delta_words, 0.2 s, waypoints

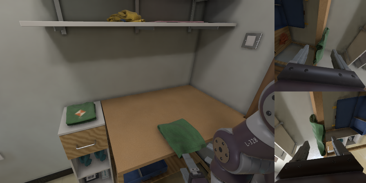R 339 533 397, -60 13 79, 8 99 -10, 75. L 209 533 345, -9 12 99, -2 -99 12, 75. Base. Camera 1322, 0 46 89, 100 0 0

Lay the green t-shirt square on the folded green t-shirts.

R left 2 down 6 away 6 tipaway 2 tipleft 1 L left 4 down 5 away 4 tipaway 2
